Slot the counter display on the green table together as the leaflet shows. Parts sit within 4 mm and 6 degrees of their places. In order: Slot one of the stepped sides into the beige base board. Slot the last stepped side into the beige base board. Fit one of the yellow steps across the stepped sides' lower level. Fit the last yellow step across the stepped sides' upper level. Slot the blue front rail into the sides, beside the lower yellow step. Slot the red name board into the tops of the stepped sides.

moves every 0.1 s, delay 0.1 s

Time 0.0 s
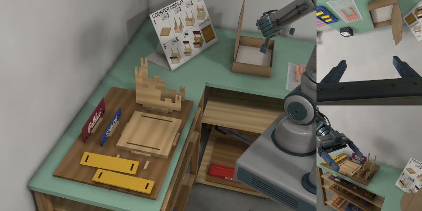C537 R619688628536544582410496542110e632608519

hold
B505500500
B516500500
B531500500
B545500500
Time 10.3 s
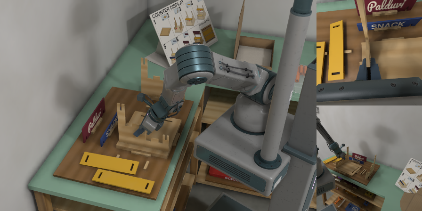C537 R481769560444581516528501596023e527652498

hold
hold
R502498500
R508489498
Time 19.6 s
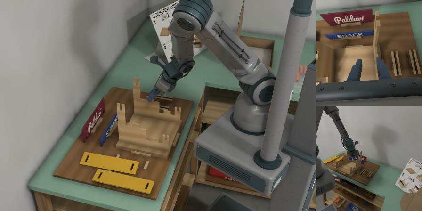C537 R492751596446583515528500596034e530630537

R479487451500500501508
R482493448e523492473
R485497447500500500515e519496473
R485499446e517500471
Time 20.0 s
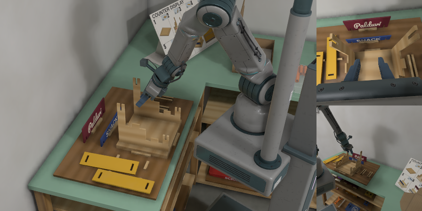C537 R483744576445582515528501596042e543623527

R485502447500500500508e513505469
R484506448500500501500
R484512450500500501508
R486519451e500528451
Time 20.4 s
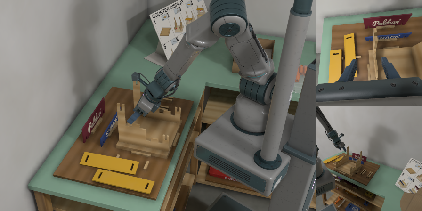C537 R476746550445582516528501596066e549627509

R488525453e500535446
R490528454e501538449
R491531456500499501500e502538455
R492534458e503541459
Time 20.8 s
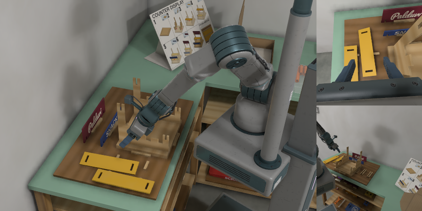C537 R472756530445582516528501596066e550642488

R494536462500500501500e504543462
R495538470e503546465
R497536480e501544472
R498531491e499537480
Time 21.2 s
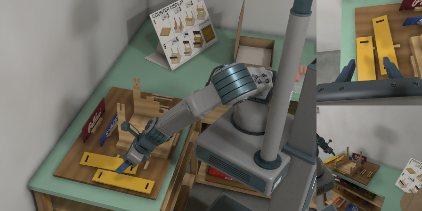C537 R470770516445582516528501596066e551656476

R499521497e498524489
R500509500e499511495
Re500502499
hold
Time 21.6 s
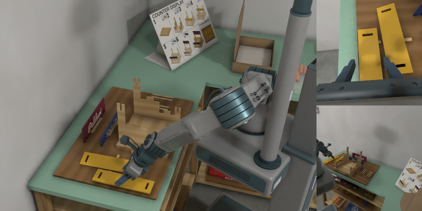C537 R469780513445582516528501596066e551668470

hold
R501506500
R501512500
R501515500e500519492
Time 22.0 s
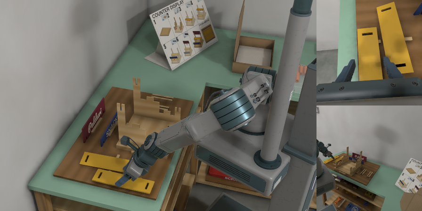C537 R469782513445582515528501596066e551669470

R500513500e500519493
R500508500e501512495
Re501504498
hold
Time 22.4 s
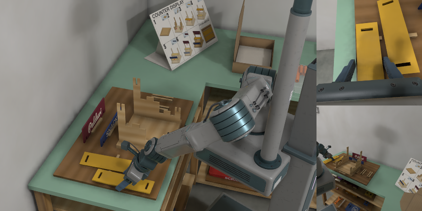C537 R469786513445582515528501596066e551675467

hold
R500500501500499499460
R500500501500499499460
R500500500500500500460
R500500500500500500490
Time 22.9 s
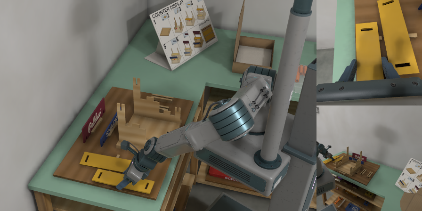C537 R469786513445582515527501596057e550675467

R500500500500500500490
R500500500500500500490
hold
hold
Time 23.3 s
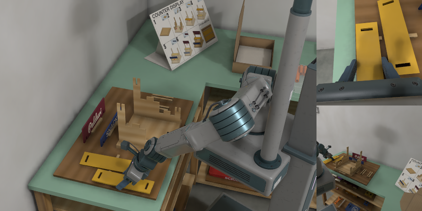C537 R469786513445582515527501596057e551675467

hold
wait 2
R500486501500498500500
R500472501500494500500
R501461503500489500500
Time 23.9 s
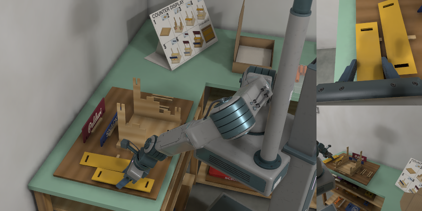C537 R469780513444582513523501597057e552670468

R502458507500484500500
R503457512500482500500
R504459517500482500500
R506462522500482500500e494471521
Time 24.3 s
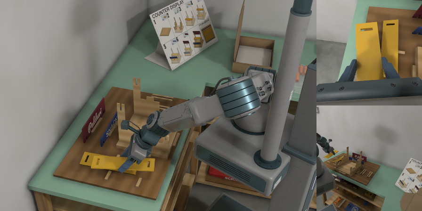C537 R470765517443582501502500600057e554661472

R508465525500481500500e491471525
R510466527500481500500
R513466529500482500500
R515467531500482500500
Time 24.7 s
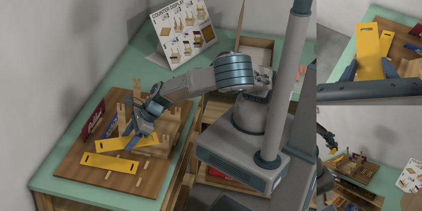C537 R474749528445582485474500597057e551648482

R517469532500482500500
R520471534500482500500
R522474535499482499500
R525481537500481499500e483484539
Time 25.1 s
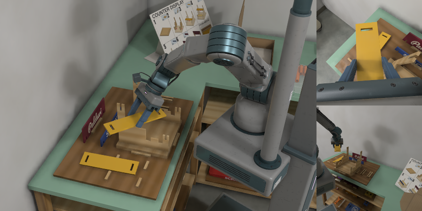C537 R482736542450582471449500586057e547636497

R526489539500481500500e478491539
R526500538500482500500e471498541
R526509537500482500500e466505542
R524519535500481499500e461513542
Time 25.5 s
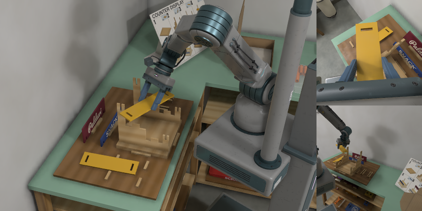C537 R493733559460581458428500569057e538631514

R522526532500481499500e459521542
R518531528500482500500e460527539
R516534522500483500500e463531534
R511532514500486500500e473526527
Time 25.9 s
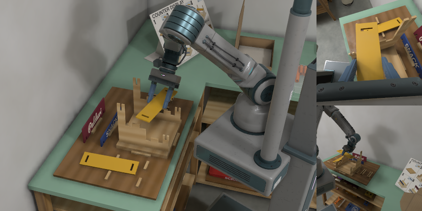C537 R501744572473581448412500547057e521639532

R507528508500489500500e490508531
R505524505501491500500e512483550
R504521504501493500500e521475556
R501516503501495500500e518483546
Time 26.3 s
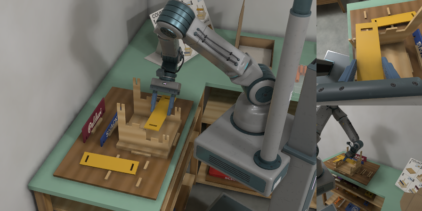C537 R505757575482581445405500531057e518640554

R499509500500497500500e509493524
Re503498507
hold
R501500500
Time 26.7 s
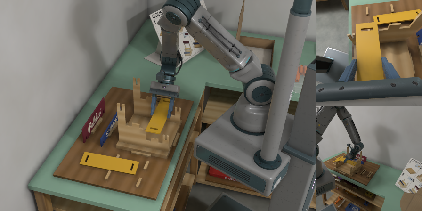C537 R504760575484581444404500528057e520638561

hold
R501501499e502498503
R501502498e505496507
R501504499e504497509
R500505499e503498510
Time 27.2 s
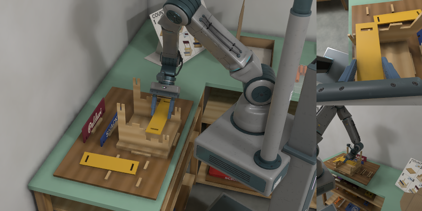C537 R505760575484581444404500528057e521638562

R500506500e503499510
R500505500e503499510
R500505500e503499510
R500505500e503499510
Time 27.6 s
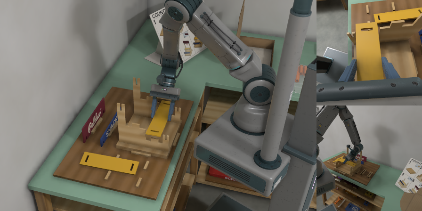C537 R505763575484581444404500528057e522638567

R500505500e503500509
R500505500e502500509
R500505500e502500510
R500506501e502501511
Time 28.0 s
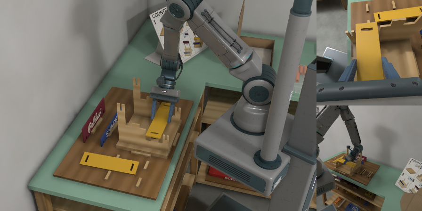C537 R505765575484581444404500528057e523638571

R500506501e503501510
R501505500e503501509
R501505500e502501509
R500505500e502501510
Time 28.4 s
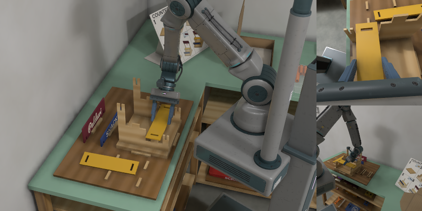C537 R505767575484581444404500528057e524639575

R500505500e502502510
R500505500e503502509
R500506500e502502509
R500506500e502502510
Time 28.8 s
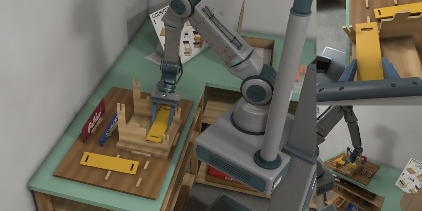C537 R505770575484581444404500528057e525639580

R500505500e502502510
R500505500e503502509
R500505500e502503509
R501505500e502503509
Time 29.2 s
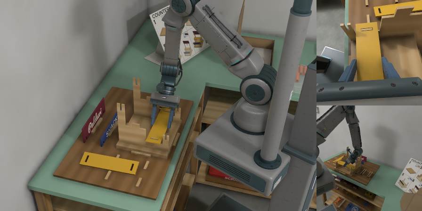C537 R505772575484581444404500528057e525641584

R500505500e502503509
R500505500e502503508
R500503500
hold
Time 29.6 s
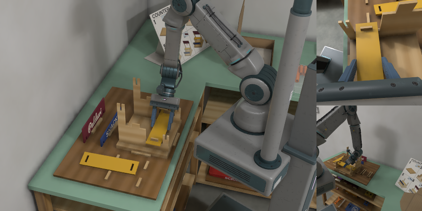C537 R505775575484581444404500528057e526642587

hold
R500501500500500500515
hold
hold
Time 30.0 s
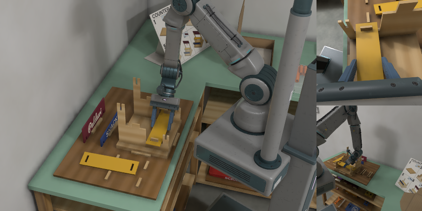C537 R505775575483581444404500528062e526642588

hold
R500497500500501500500
R500485500501503500500
R499472499501505500500
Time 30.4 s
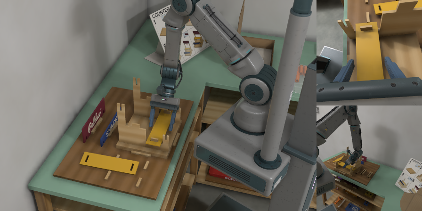C537 R505774575483582445404500529072e528640587

R496461495501510500500
R492456491502516499500
R488456486502518499500
R485459480502518499500
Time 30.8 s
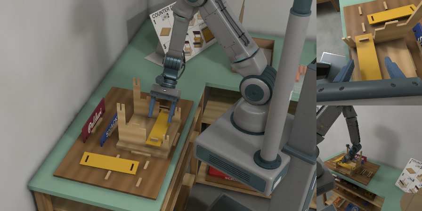C537 R503759573476583450410499543072e537629579

R481465476502518499500
R478470473503518500500
R475476471503518500500
R474482469502518500500
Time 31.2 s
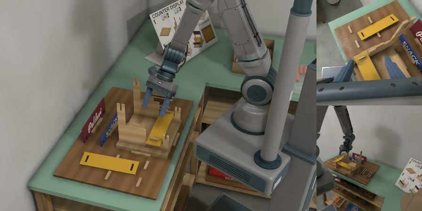C537 R495744563464585461424498565072e552617565

R472488468502518500500
R472493468502518500500
R473497469502518499500
R475500471502518499500e491503481
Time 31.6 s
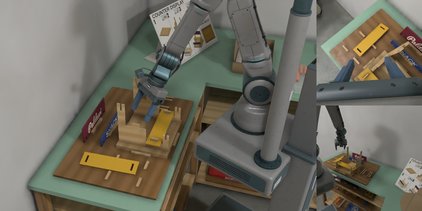C537 R484738549456586475444496583072e556614555

R475505476502518500500e484506479
R477512480502518500500e478510471
R477519486502517499500e474514460
R476523489503516499500e473520450
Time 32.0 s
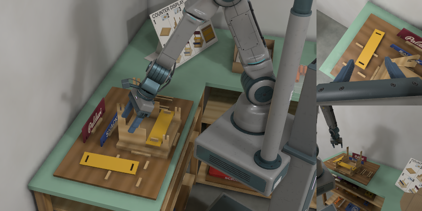C537 R473741538452587490469494595072e550616546

R474528493503516500500e470527445
R471535495503517501500e467535445
R472541497502518500500e466543448
R476546499502518500500e468548452
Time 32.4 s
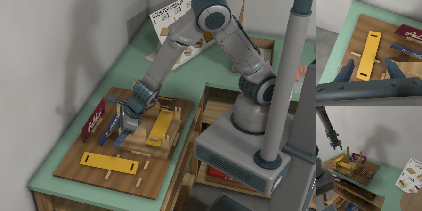C537 R462753534452588505492491599072e537628524

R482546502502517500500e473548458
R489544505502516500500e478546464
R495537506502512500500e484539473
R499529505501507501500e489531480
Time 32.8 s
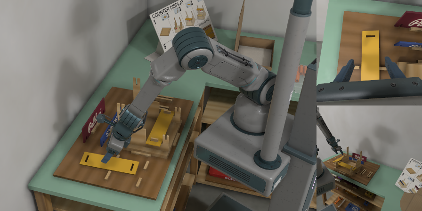C537 R454773534456588519517488598072e525648507

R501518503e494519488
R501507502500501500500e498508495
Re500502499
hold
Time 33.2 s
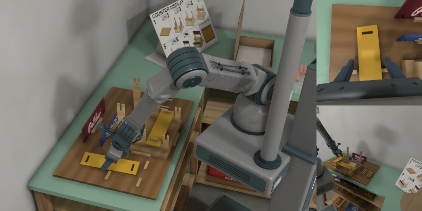C537 R454781536457588523524487596072e522656501

hold
R500504498499500501494
R500509497498500501500
R500511497498500500500e495508499
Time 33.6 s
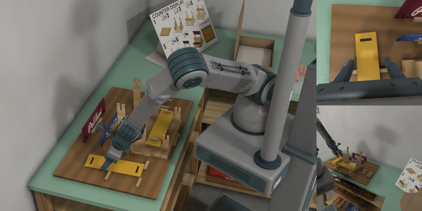C537 R454782536457587522524487596068e522657500

R500510500e494507501
R500506501e497505499
Re499503499
hold
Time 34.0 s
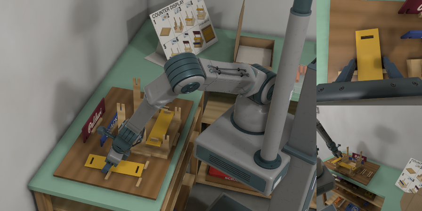C537 R454785535457588520524489597066e520660499

R500501500500500500460
R500501500500500500460
R500501500500500500460
R500501500500500500490
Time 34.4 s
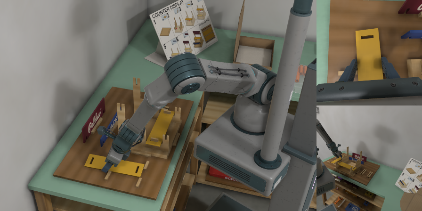C537 R454785535456588520524490597057e520660499

R500501500500500500490
R500501500500500500490
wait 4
R500488500500497500500
R500475500500494500500
R503462500499489499500
R505457502498484498500e512452541
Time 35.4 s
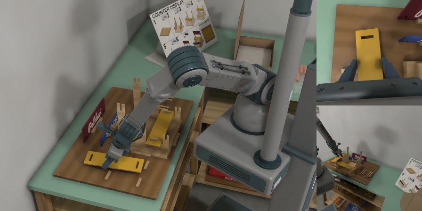C537 R454779535455588518518490598057e522656501

R508456504497481498500e515450551
R511458505497482499500e518454556
R512464505498485499500
R511471505499487499500
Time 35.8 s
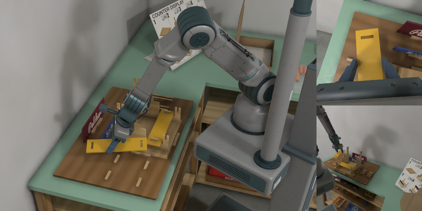C537 R458760536454589503492493599057e528636520

R510476505498488499500e516477547
R511476505498489500500e518480538
R512476506499489500500e521483519
R514478505499489499500e522486504
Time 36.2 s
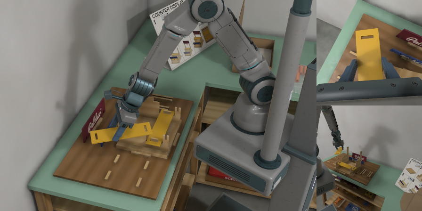C537 R462749539455589493475495597057e536625540

R517478505499489498500
R525472509499486498500
R533467512498483499500
R540469515498481499500
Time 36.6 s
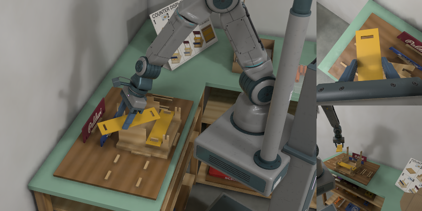C537 R471738542459590484457497590057e547618542

R542476518498481498500
R540486521498481498500
R536494524498481499500
R529501527498481499500
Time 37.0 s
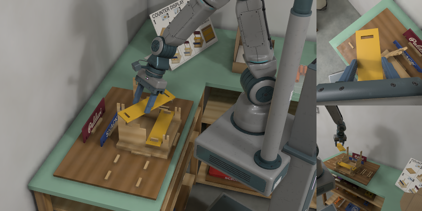C537 R489729550467590471434500575057e563611550

R523507529498481498500
R513514530498481498500
R502520531498482498500e458515513
R488527531498483499500e446523515
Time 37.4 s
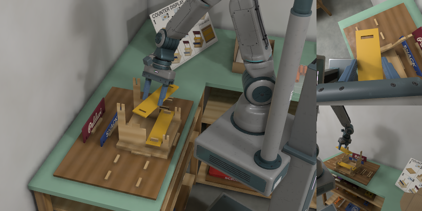C537 R497733563479589460415504553057e559613555

R478532527498485499500
R476533521499488499500
R479530515499490500500
R487525508500493500500
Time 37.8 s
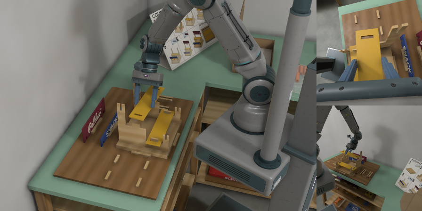C537 R487748574490588454406507532057e533627564

R493519504500495500500
R498509500
R500502500
hold
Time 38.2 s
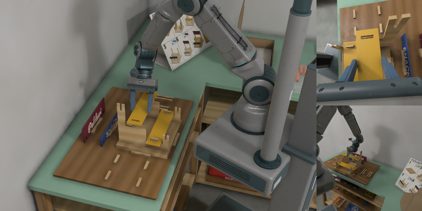C537 R485753575493588453404507528057e528631566

hold
R500500500
R501502500
R501503499
R500504499
